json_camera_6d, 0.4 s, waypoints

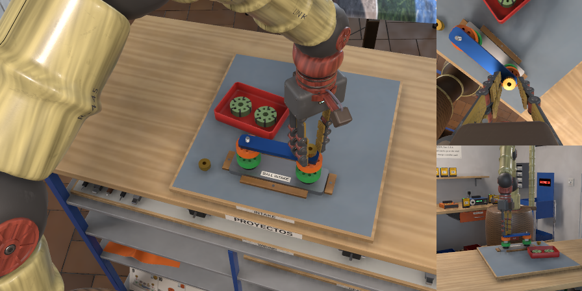R 173 3 930, 9 62 78, 90 -38 19, 33. Camera 868, -9 -62 -78
{"arm": {"position": [0.173, 0.003, 0.930], "rotation": [-0.417, -0.686, 0.596, 0.904, -0.382, 0.194], "gripper": 0.033}}

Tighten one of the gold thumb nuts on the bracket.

{"arm": {"position": [0.173, 0.003, 0.929], "rotation": [-0.689, -0.525, 0.500, 0.719, -0.583, 0.378], "gripper": 0.015}}
